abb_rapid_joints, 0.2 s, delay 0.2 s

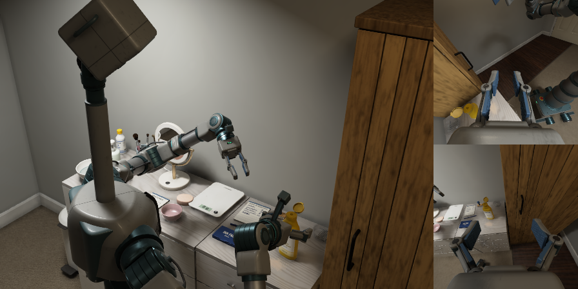R joints 33 68 13 142 -101 76 33, 414 -273 468, 83 40 -40, 42 -91 -5, 96. L joints 64 41 -37 101 123 -76 128, 459 79 416, -12 -92 -38, -97 20 -16, 29. Torso joints 386. Base. Camera -223 -1071 1272, 40 77 -49, 89 -46 0
T_ROB_R: MoveAbsJ [32.7,67.8,12.7,141.8,-101.2,75.7,32.6], vmax, fine, tool0;
T_ROB_R: g_MoveTo 96.0;
T_ROB_L: MoveAbsJ [64.3,41.4,-37.2,101.5,122.5,-76.3,128.1], vmax, fine, tool0;
T_ROB_L: g_MoveTo 29.3;
Set_torso [386.1];
Set_base [0.0,0.0,0.0];

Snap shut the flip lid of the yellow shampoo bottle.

T_ROB_R: MoveAbsJ [36.7,60.2,-8.9,142.5,-118.3,69.9,33.2], vmax, fine, tool0;
T_ROB_L: MoveAbsJ [64.2,41.3,-39.2,94.4,117.6,-75.2,127.4], vmax, fine, tool0;
T_ROB_L: g_MoveTo 1.4;
Set_base [0.0,-0.2,0.0];
